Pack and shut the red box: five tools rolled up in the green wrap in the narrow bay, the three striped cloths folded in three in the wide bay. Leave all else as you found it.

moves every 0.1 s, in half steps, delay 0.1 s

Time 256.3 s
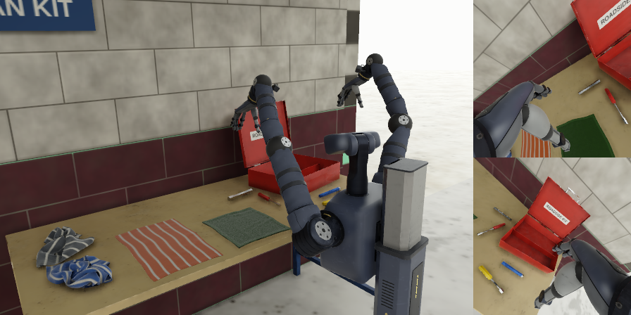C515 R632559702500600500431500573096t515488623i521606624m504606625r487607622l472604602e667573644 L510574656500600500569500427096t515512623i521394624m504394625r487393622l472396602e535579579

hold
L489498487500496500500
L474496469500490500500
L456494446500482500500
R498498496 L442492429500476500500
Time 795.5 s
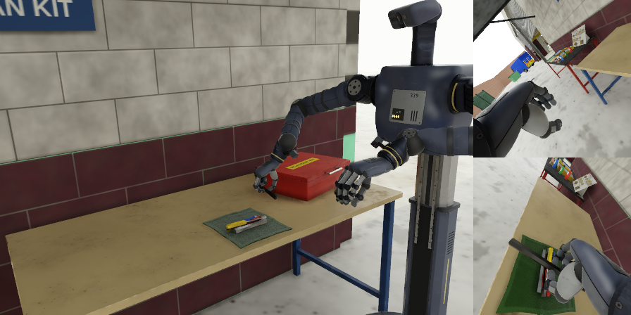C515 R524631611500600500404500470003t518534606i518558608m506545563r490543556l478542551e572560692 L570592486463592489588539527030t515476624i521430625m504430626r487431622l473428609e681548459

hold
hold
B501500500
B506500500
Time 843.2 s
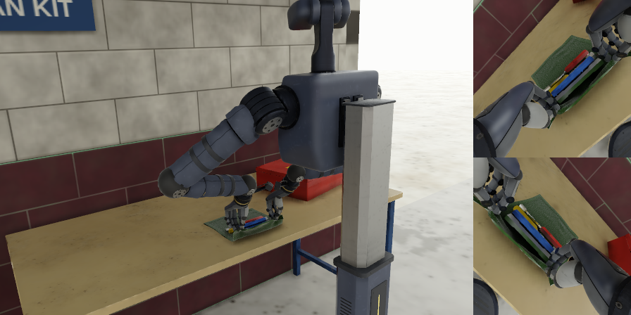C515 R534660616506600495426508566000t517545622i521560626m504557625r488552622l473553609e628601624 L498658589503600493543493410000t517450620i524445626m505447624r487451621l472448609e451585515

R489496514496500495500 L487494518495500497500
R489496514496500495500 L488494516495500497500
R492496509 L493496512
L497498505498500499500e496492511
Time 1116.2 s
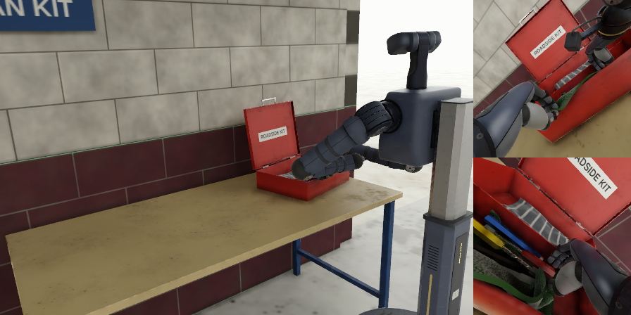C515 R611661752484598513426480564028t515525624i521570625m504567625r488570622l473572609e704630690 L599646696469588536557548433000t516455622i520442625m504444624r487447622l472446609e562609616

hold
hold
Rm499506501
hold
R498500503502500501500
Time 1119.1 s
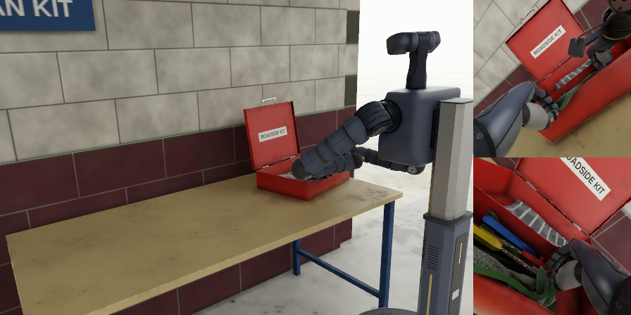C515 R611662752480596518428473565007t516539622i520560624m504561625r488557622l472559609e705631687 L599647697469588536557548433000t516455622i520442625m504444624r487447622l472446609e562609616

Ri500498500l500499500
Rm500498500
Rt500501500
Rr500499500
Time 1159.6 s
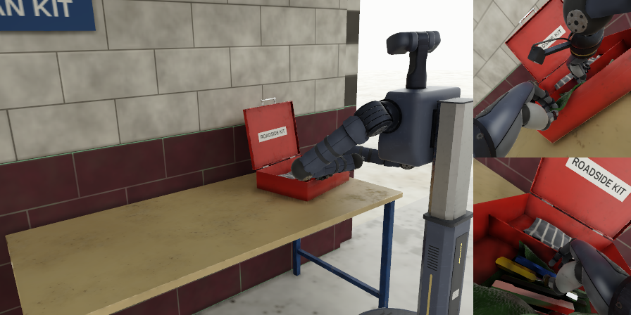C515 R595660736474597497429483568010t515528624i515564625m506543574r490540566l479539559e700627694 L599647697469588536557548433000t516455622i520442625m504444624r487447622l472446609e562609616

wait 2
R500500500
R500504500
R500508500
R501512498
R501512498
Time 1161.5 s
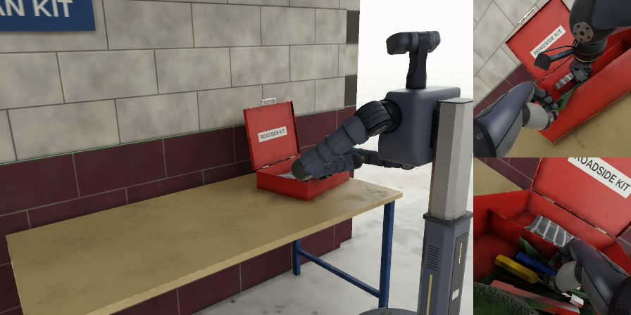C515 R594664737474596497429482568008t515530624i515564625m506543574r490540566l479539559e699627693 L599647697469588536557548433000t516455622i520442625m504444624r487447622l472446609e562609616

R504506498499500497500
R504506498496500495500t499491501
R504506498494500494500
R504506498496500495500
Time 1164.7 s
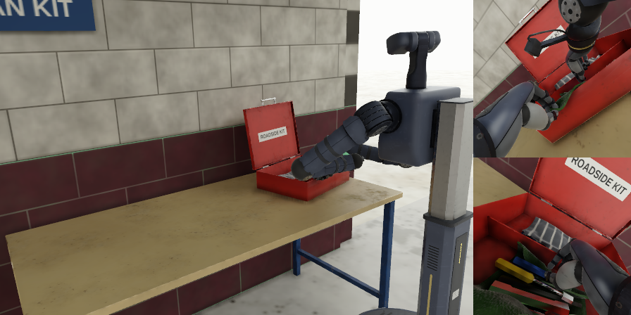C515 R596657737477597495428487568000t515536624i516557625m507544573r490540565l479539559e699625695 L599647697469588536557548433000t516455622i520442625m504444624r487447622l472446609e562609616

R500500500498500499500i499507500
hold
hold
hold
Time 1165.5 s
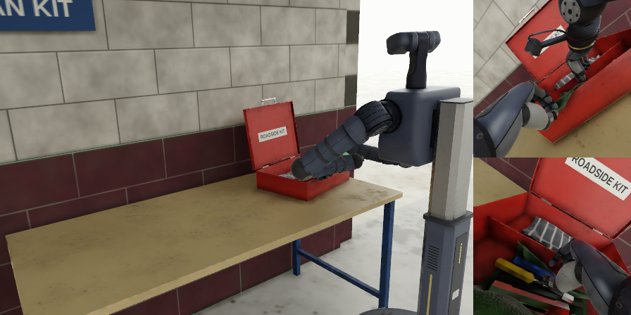C515 R596658737477597494428488569009t515529624i515564625m507544574r490540566l479539560e699625696 L599647697469588536557548433000t516455622i520442625m504444624r487447622l472446609e562609616

R497512498
R497512498
R497510498
R497510498
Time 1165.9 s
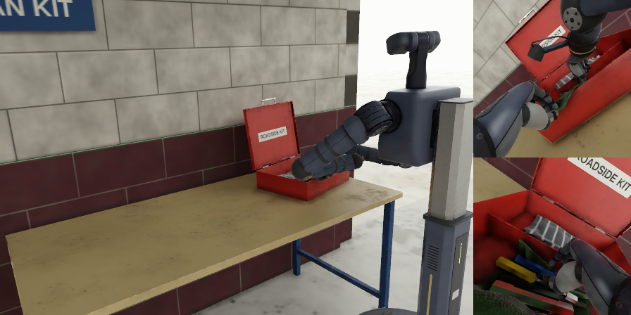C515 R595660736478597494428488569009t515529624i515564625m507544574r490540566l479539560e698626695 L599647697469588536557548433000t516455622i520442625m504444624r487447622l472446609e562609616

R498512499
R500512500
R500510500
R501512498
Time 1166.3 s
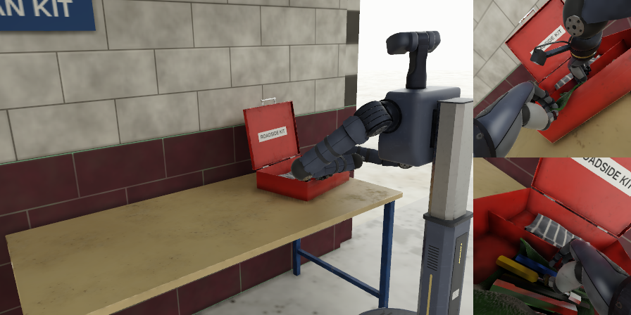C515 R594662736477597494428488569009t515530624i515564625m507544574r490540566l479539560e698626694 L599647697469588536557548433000t516455622i520442625m504444624r487447622l472446609e562609616

R503514499t500499501
R503516499t499497501
R501516498
R501516498t499494501
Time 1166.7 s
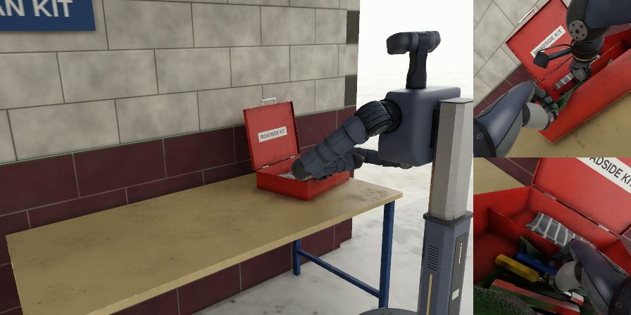C515 R594664736477597494428487569005t516534623i515564625m507544574r490540566l479539560e698626694 L599647697469588536557548433000t516455622i520442625m504444624r487447622l472446609e562609616

Rt499493502
R504510498t499492502
Rt498492502
Rt498492501
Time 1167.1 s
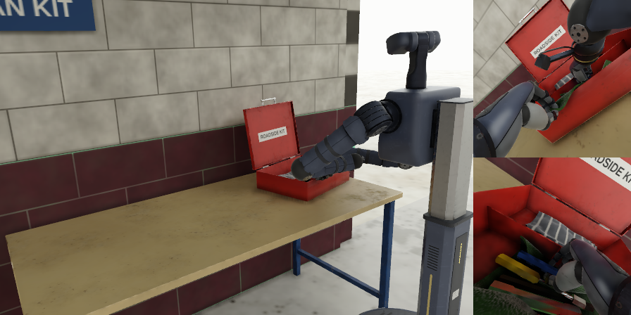C515 R594665736477597494428487569007t515532624i515565625m507544574r490540566l479539560e697626694 L599647697469588536557548433000t516455622i520442625m504444624r487447622l472446609e562609616

hold
Rt498492501
hold
Rt498492501
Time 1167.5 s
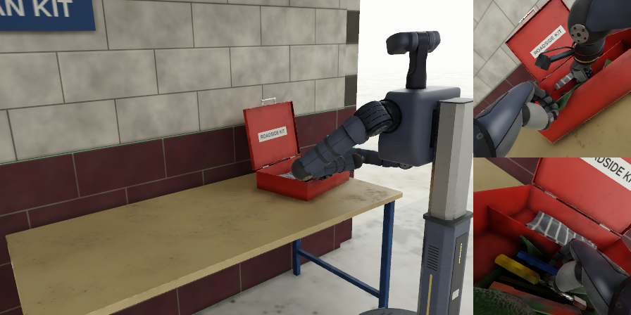C515 R594665736477597494428487569008t515531624i515565625m507544574r490540566l479539560e697626694 L599647697469588536557548433000t516455622i520442625m504444624r487447622l472446609e562609616

hold
hold
Rt499492501
hold
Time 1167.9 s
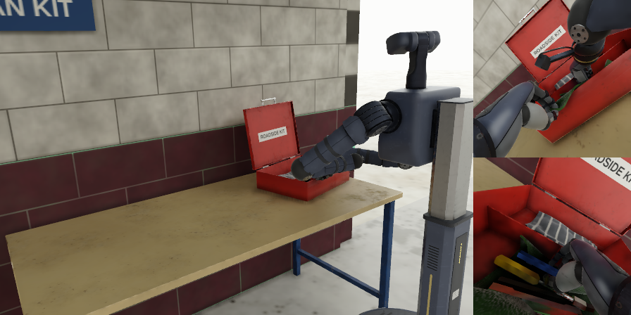C515 R594665736477597494428488569009t515530624i515564625m507544574r490540566l479539560e697626694 L599647697469588536557548433000t516455622i520442625m504444624r487447622l472446609e562609616

hold
hold
hold
Rt499498501i500498500
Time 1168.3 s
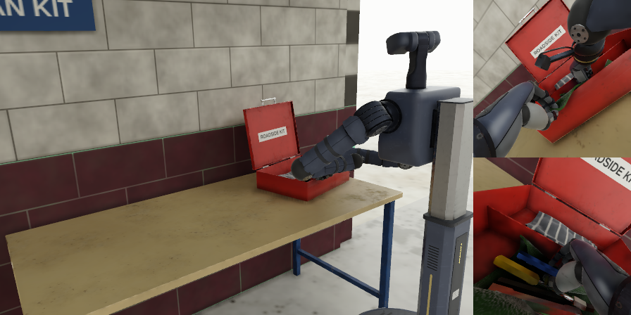C515 R594665736477597494428488569010t515529624i515564625m507544574r490540566l479539560e697626694 L599647697469588536557548433000t516455622i520442625m504444624r487447622l472446609e562609616

Rt499504500i500496500
Rt500505500i501496500
Rt500501500i500499500
Rt500508498i501491498r500500499l500500499
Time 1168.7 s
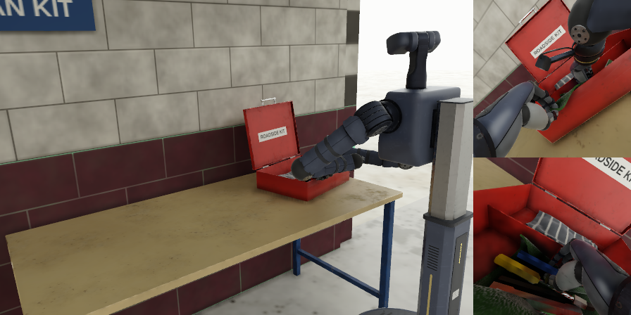C515 R594666736477597494428488569006t515532625i515563626m507544574r490540566l479539560e698626693 L599647697469588536557548433000t516455622i520442625m504444624r487447622l472446609e562609616

Rt501517494i502483494m500500497r500500497l500500497
Rt502524491i504476491l501500497
Rm500500497r500500497
Rm500500497r500500497l501501498
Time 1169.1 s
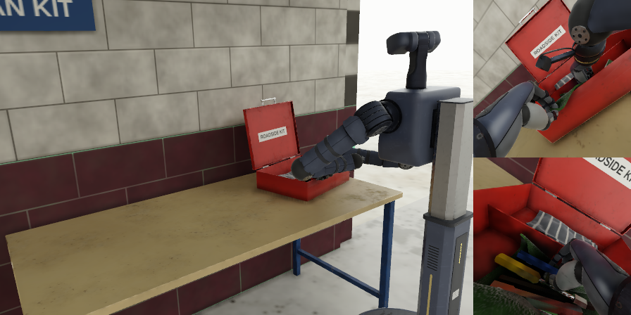C515 R594666736477597494428488569004t515534624i515562625m507544571r491540563l479539557e698627693 L599647697469588536557548433000t516455622i520442625m504444624r487447622l472446609e562609616

Rm500500497l500500498
Ri504477491m500500497r500500497l500500498
Rm500500497l500500498
Rm500500497r500501497l500501498
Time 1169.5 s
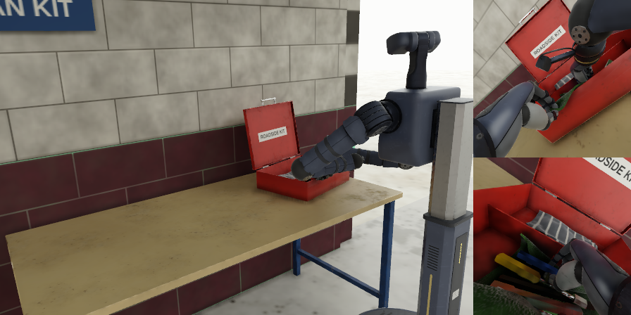C515 R594666736477597494428488569004t515534624i515561625m507544568r491540560l479539554e698627693 L599647697469588536557548433000t516455622i520442625m504444624r487447622l472446609e562609616

hold
Rm500500497r499501498l500501498
hold
hold
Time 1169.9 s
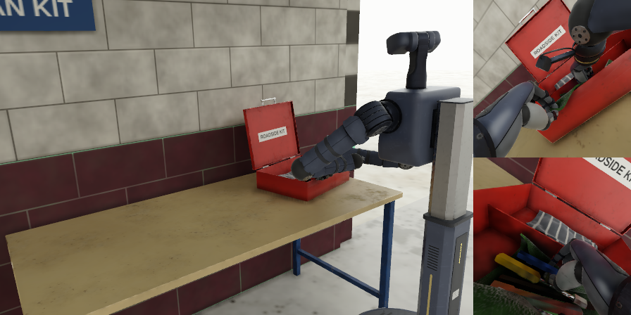C515 R594666736478597494428488569004t515534624i515561625m507544564r490541557l479541552e698627693 L599647697469588536557548433000t516455622i520442625m504444624r487447622l472446609e562609616

R499496502m500501499r500502499l500501499
R499490502
R499484502e500494512
R498480503500500500500e501490517
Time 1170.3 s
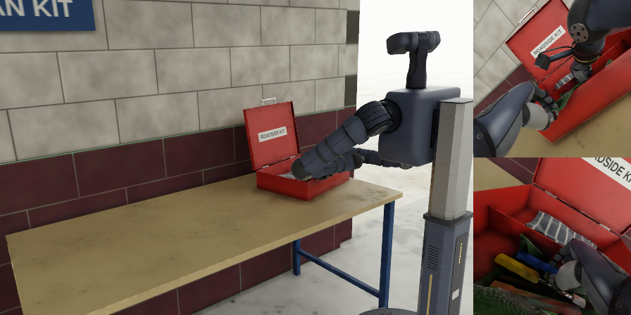C515 R594665736478597494428488569004t515534624i515561625m507545563r490543556l478542551e698626694 L599647697469588536557548433000t516455622i520442625m504444624r487447622l472446609e562609616

R499478502e501490514
R500478500498500499500
R502480501498498496500
R504480500496498495500
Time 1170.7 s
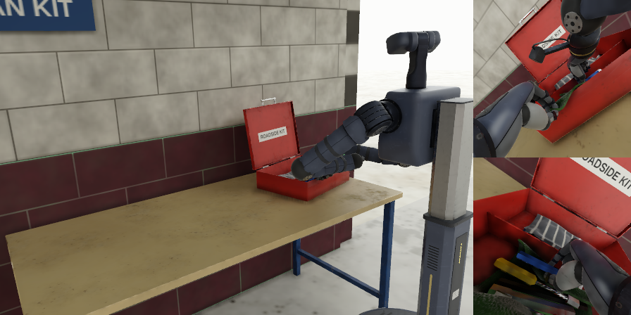C515 R594660737479597493428489569004t515534624i515561625m507545563r490543556l478542551e698625696 L599647697469588536557548433000t516455622i520442625m504444624r487447622l472446609e562609616

R507480500494498494500
R508480502494498494500
R506482501494498494500
R504484500496498495500
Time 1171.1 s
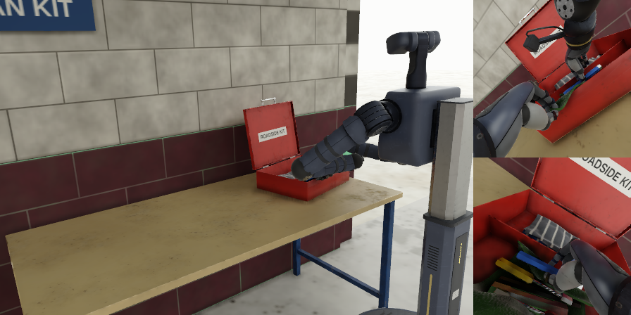C515 R596656737483598489427495568004t515534624i515561625m507545563r490543556l478542551e698623699 L599647697469588536557548433000t516455622i520442625m504444624r487447622l472446609e562609616

R503488499498498496500
R504492500
R503496499498500499500
hold
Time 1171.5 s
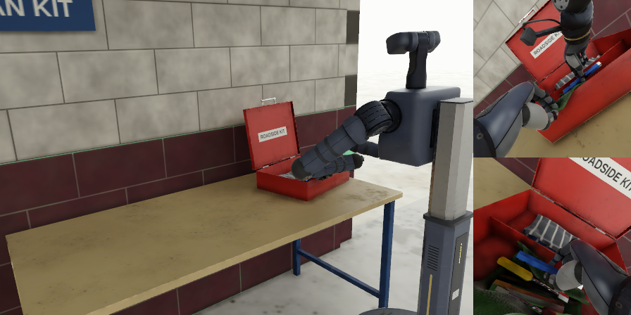C515 R597654737485598487426498567004t515534624i515561625m507545563r490543556l478542551e697621701 L599647697469588536557548433000t516455622i520442625m504444624r487447622l472446609e562609616

hold
hold
hold
hold
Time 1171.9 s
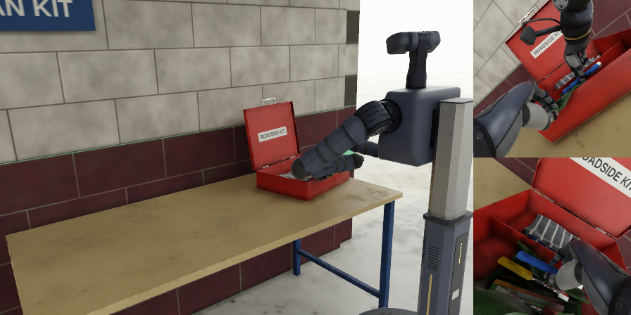C515 R597654737485598486426498567004t515534624i516561625m507545563r490543556l478542551e697621701 L599647697469588536557548433000t516455622i520442625m504444624r487447622l472446609e562609616

hold
hold
hold
hold
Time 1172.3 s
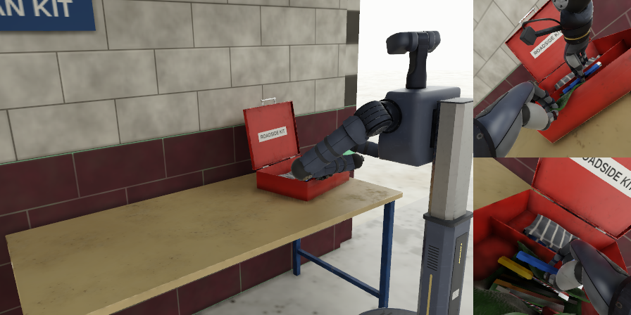C515 R597654737485598486426498567004t515534624i516561625m507545563r490543556l478542551e697621701 L599647697469588536557548433000t516455622i520442625m504444624r487447622l472446609e562609616

hold
hold
hold
hold
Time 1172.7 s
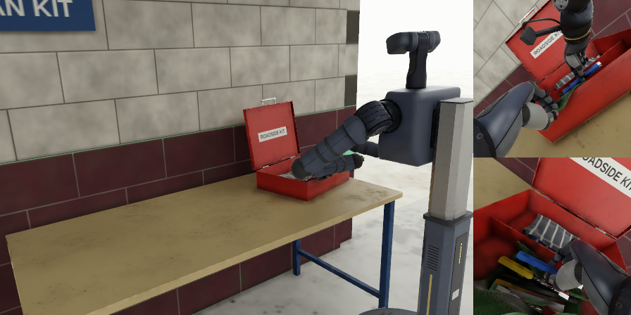C515 R597654737485598486426498567004t515534624i516561625m507545563r490543556l478542551e697621701 L599647697469588536557548433000t516455622i520442625m504444624r487447622l472446609e562609616

hold
hold
hold
hold
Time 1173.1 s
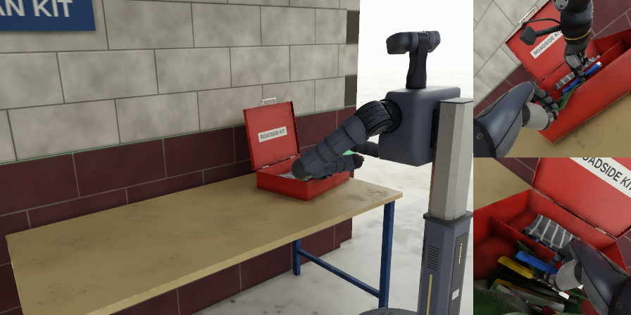C515 R597654737485598486426498567004t515534624i516561626m507545563r490543556l478542551e697621701 L599647697469588536557548433000t516455622i520442625m504444624r487447622l472446609e562609616

hold
hold
R504500498498498496500
R508500495494498494500
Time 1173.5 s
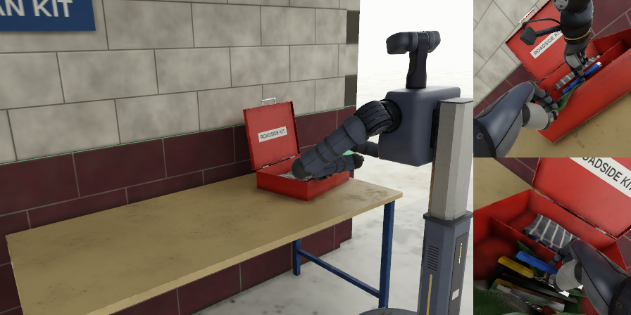C515 R597654737486598486426499567004t515534624i516561626m507545563r490543556l478542551e697621701 L599647697469588536557548433000t516455622i520442625m504444624r487447622l472446609e562609616

R510500492493500491500
R512500488490500489500
R513500487488498488500
R513502489491498488500
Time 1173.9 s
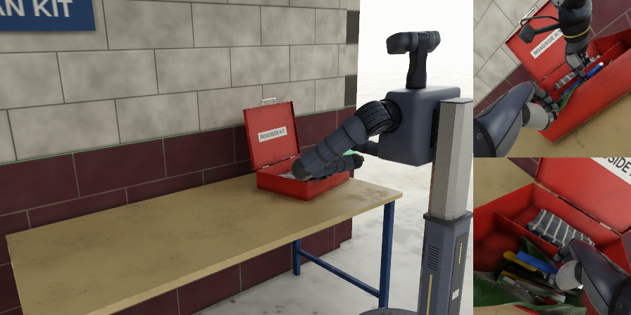C515 R599655734493598480426508566004t515534624i516561626m507545563r490543556l478542551e696620702 L599647697469588536557548433000t516455622i520442625m504444624r487447622l472446609e562609616

R512502491492498490500
R510502492492498490500
R508502495493500491500
R505500496496500495500
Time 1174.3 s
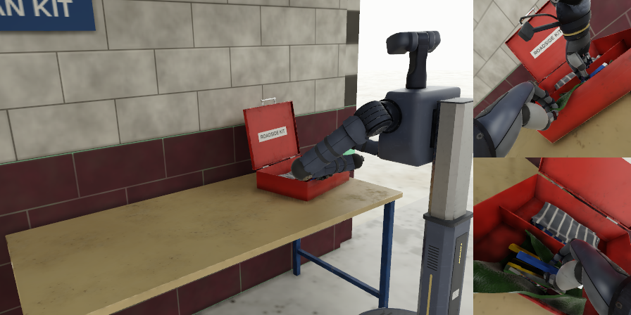C515 R602655732500596473426518564004t515534624i516561626m507545563r490543556l478542551e695619703 L599647697469588536557548433000t516455622i520442625m504444624r487447622l472446609e562609616

hold
hold
hold
R501502498
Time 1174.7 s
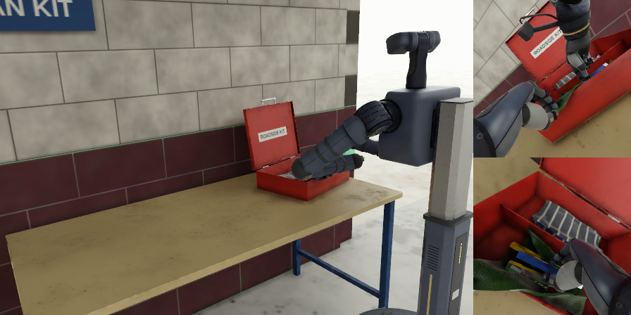C515 R603655732502596472426520564004t515534624i516561626m507545563r490543556l478542551e695619703 L599647697469588536557548433000t516455622i520442625m504444624r487447622l472446609e562609616

R501508498
R501510498
R500510500
R500510500
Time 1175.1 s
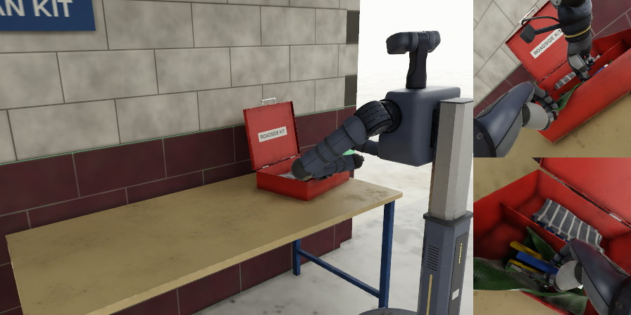C515 R603657731502596472426520564004t515534624i516561626m507545563r490543556l478542551e695619703 L599647697469588536557548433000t516455622i520442625m504444624r487447622l472446609e562609616

R501510498
R501510498
R503512499
R503512499
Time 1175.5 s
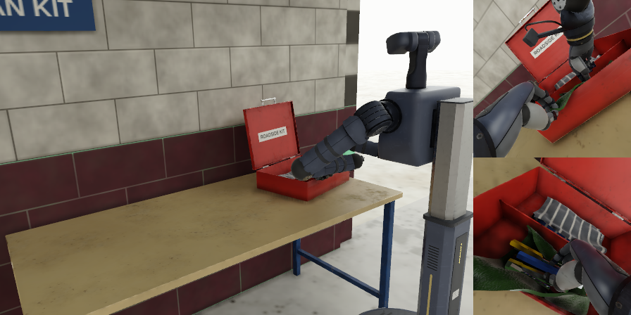C515 R603659731502596472426520564004t515534624i516561626m507545563r490543556l478542551e695620702 L599647697469588536557548433000t516455622i520442625m504444624r487447622l472446609e562609616

R500510500
R500508500
hold
hold
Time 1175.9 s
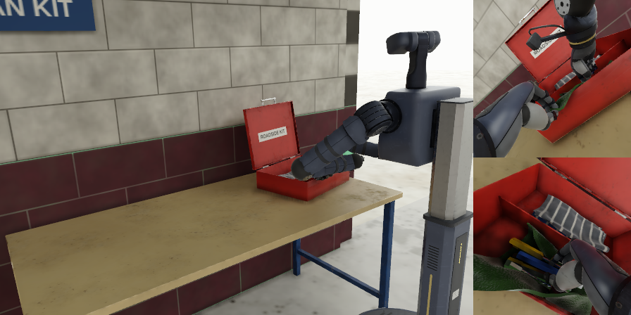C515 R603661731502596472426520564004t515534624i516561626m507545563r490543556l478542551e695620701 L599647697469588536557548433000t516455622i520442625m504444624r487447622l472446609e562609616

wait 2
R501500498t503518494i503482494
Rt501506498i501494498
Rt500499500i500501500
Rt500498500i500502500
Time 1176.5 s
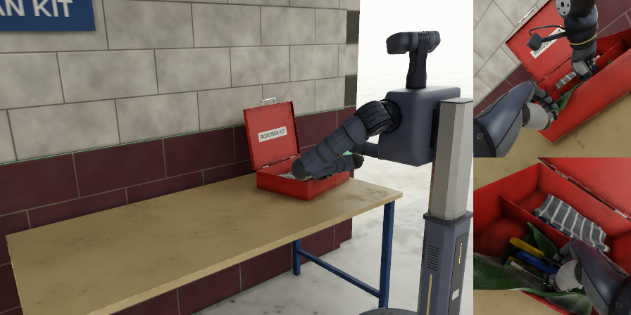C515 R603661731502596472426520564006t515533624i516562626m507545563r490543556l478542551e696620701 L599647697469588536557548433000t516455622i520442625m504444624r487447622l472446609e562609616

Rt500498500i500502500
Rt500498500
hold
hold
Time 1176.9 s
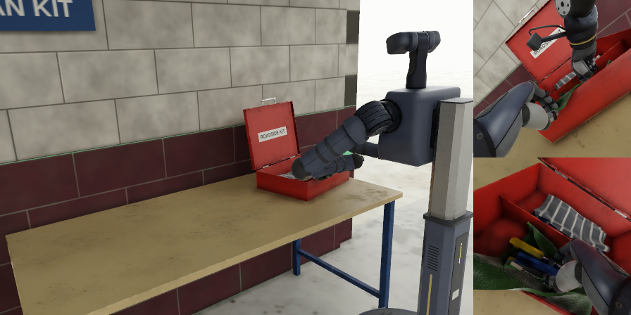C515 R603661731502596472426520564009t515530624i516565626m507545563r490543556l478542551e696620701 L599647697469588536557548433000t516455622i520442625m504444624r487447622l472446609e562609616

hold
hold
hold
R502486501
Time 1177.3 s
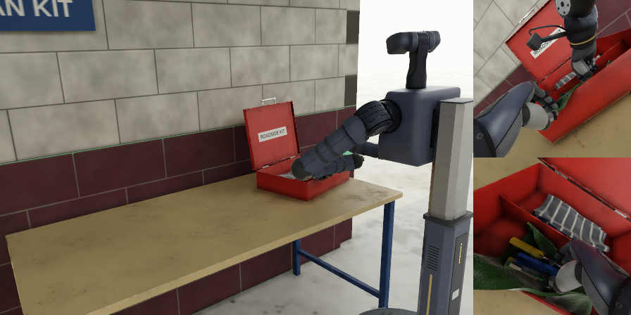C515 R603661731502596472426520564010t515530624i516565626m507545563r490543556l478542551e696620701 L599647697469588536557548433000t516455622i520442625m504444624r487447622l472446609e562609616

R502470504502500501500i499499499
R506462513505500503500
R513460522508500502500m500499505r500500503l500498504
R521464531511502502500m500499504r500499504l500499503
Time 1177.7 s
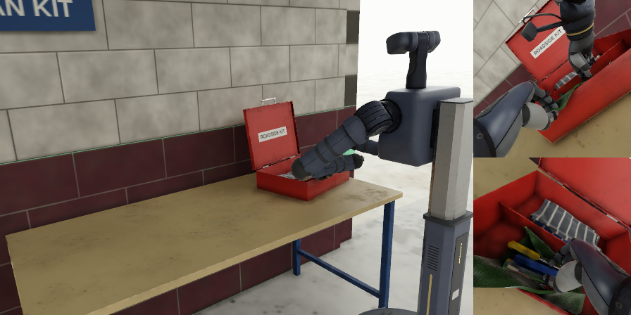C515 R604655733500597475426517565010t515530624i515564625m507545563r490543556l478542551e696620703 L599647697469588536557548433000t516455622i520442625m504444624r487447622l472446609e562609616

R525470536512502503500m499499507r500498507l501498506
R528472540512502503500r500499504l501500503
R527472541512502503500t500499500m500501504r500501503l500500503
R525472540513502501500m500501503r500500502l500500502
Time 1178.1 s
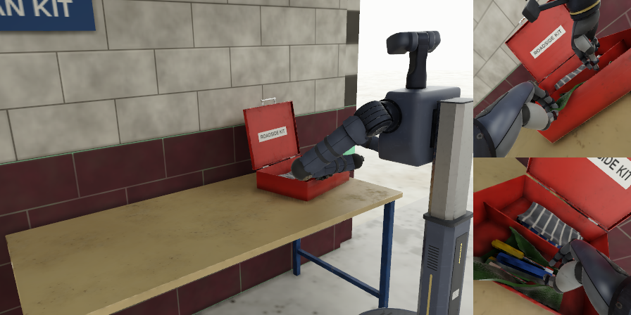C515 R610648742498599484427510567009t515530624i515565625m506543570r490541563l479540557e701618706 L599647697469588536557548433000t516455622i520442625m504444624r487447622l472446609e562609616

R526474539513502501500m500500502
R523474535511502502500m500500502
R521478531509502501500m500500502r500499501l500500501
R516484524509500501500
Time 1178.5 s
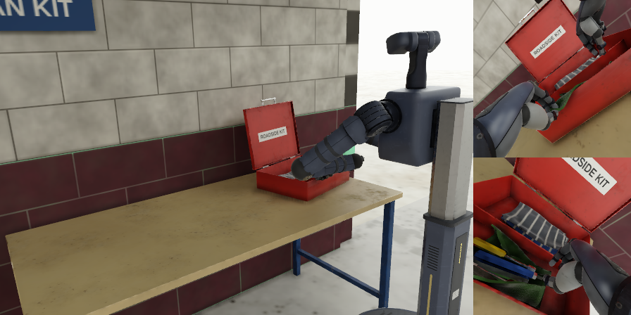C515 R615643750497600493427503569010t515529624i515565625m507544573r490541564l478540558e706616708 L599647697469588536557548433000t516455622i520442625m504444624r487447622l472446609e562609616

R511490516506500501500r500500501
R506496506r500500501l501499501
hold
R500500500
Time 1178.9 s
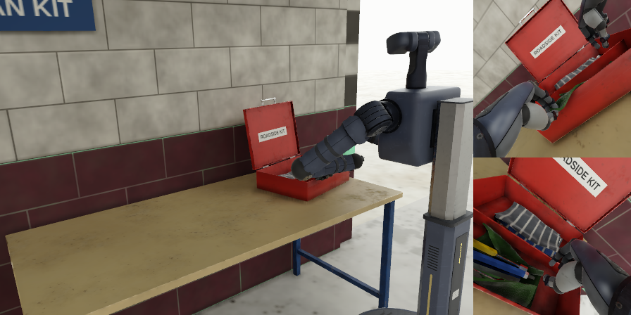C515 R617641753496600496428500569010t515529624i515565625m507544574r490540566l479539560e708615709 L599647697469588536557548433000t516455622i520442625m504444624r487447622l472446609e562609616

hold
R500502500t500495500i500505500
R499510502502500501500t500494500
R500518504505500503500
R501528505510500503500
R500534507511502504500
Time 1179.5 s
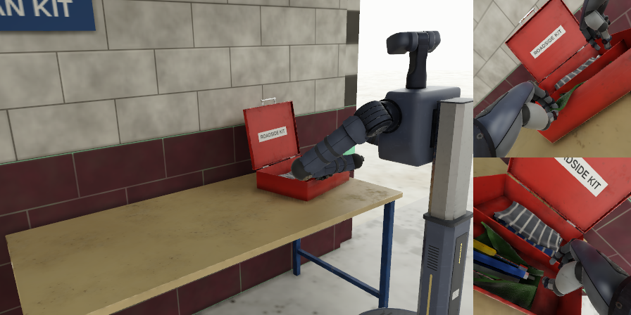C515 R617643754495600498428498569018t515524624i515569625m507544574r490540566l479539560e709616709 L599647697469588536557548433000t516455622i520442625m504444624r487447622l472446609e562609616

R500538507509502505500
R499536509509500505500
R499534509509500505500
R499528506509500505500
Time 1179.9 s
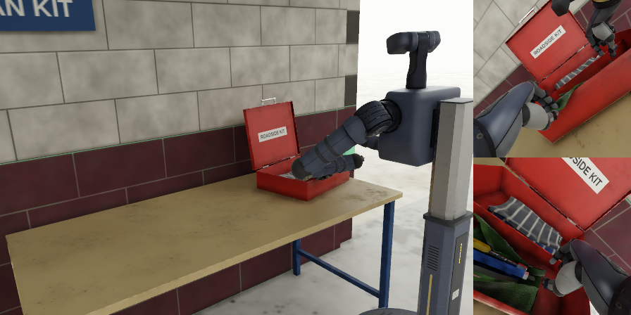C515 R617651756492600505428491569018t515523624i515570625m507544574r490540566l479539560e711619705 L599647697469588536557548433000t516455622i520442625m504444624r487447622l472446609e562609616

R500520504507500504500
R501514503
R502508501502500501500
hold
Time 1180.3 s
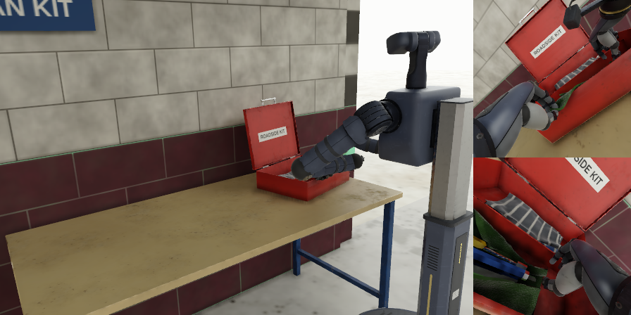C515 R617656757490599510429486568018t515523624i515570625m507544574r490540566l479539560e712621703 L599647697469588536557548433000t516455622i520442625m504444624r487447622l472446609e562609616

hold
R500500500t500504500i500497500
R498504499t500505499l500500499
R497506498t501514497i501488497m500500498r500500498l500500498
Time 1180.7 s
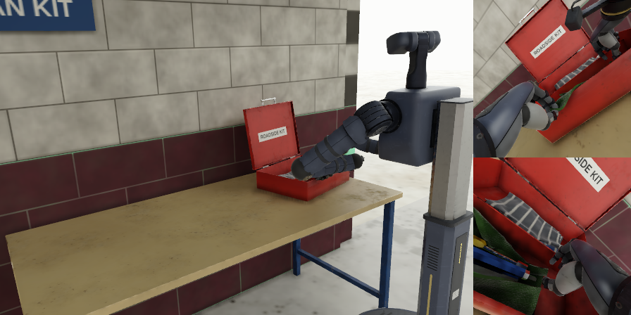C515 R617656757489599510429485568016t515525624i515568625m507544574r490540566l479539560e712621703 L599647697469588536557548433000t516455622i520442625m504444624r487447622l472446609e562609616

R497510498t500502500i500499500m499500500r499500500l500501500
R495510497t501508498i501493498m500500499r500500499l500501499
R496510495t500496501i500504501m500500501r500500501l500500501
R498510496t500495501i499504501m500500501
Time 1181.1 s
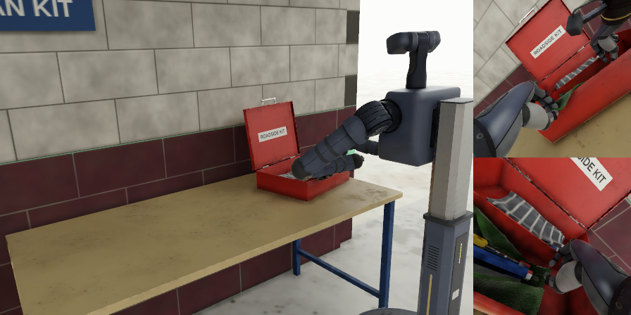C515 R616658757489599510428485568003t516534623i516561624m506544573r490540565l479540559e712621702 L599647697469588536557548433000t516455622i520442625m504444624r487447622l472446609e562609616

R497510498i499505502e501500503
R497510498
R497510498
R496510495
